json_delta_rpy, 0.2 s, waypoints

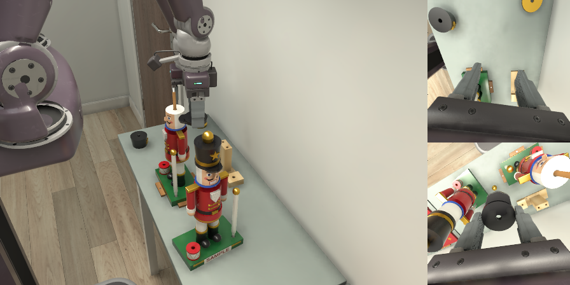R 397 -103 313, 1 0 -100, 27 96 0, 54. L 477 173 186, -1 0 -100, 97 -25 -1, 60. Base. Camera 116 -797 780, 34 73 -59, 91 -42 1

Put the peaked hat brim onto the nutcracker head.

{"right": {"position": {"x": -18.4, "y": 85.6, "z": 45.2}, "rotation": {"roll": 0.1, "pitch": 0.5, "yaw": 21.1}, "grip": 0.54}, "left": {"position": {"x": 24.1, "y": 41.9, "z": -63.2}, "rotation": {"roll": 0.3, "pitch": -0.7, "yaw": 5.6}}}
